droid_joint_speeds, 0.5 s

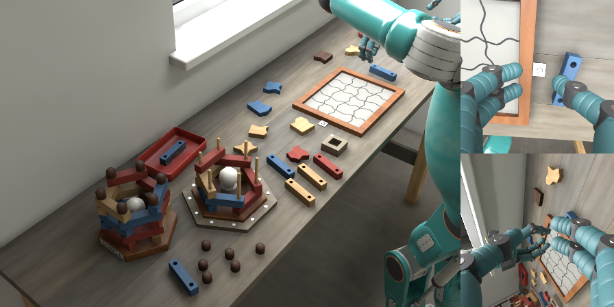R joints 94 88 -103 124 34 -5 -123, 489 -165 197, 56 65 -51, -33 -39 -86, 28, tips 0 -23 146, 12 22 147, -12 22 147. L joints 96 32 -86 78 -87 78 7, 505 28 88, 0 1 -100, 52 -85 -1, 29, tips 0 23 145, 12 -22 146, -12 -22 147. Torso joints 477. Base. Camera -698 956 924, 71 -27 -65, -36 -93 0

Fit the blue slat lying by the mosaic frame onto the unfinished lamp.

[0.00, 0.00, 0.00, 0.00, 0.00, 0.00, 0.00, 0.78, 0.000, 0.000, 0.000, 0.000, 0.000, 0.000, 0.000, 0.000, 0.000, -0.01, -0.36, 0.00, -0.44, 0.00, -0.01, -0.33, 0.77, 0.000, 0.000, 0.000, 0.000, 0.000, 0.000, 0.000, 0.000, 0.000, 0.000, 0.000, 0.000, 0.000]
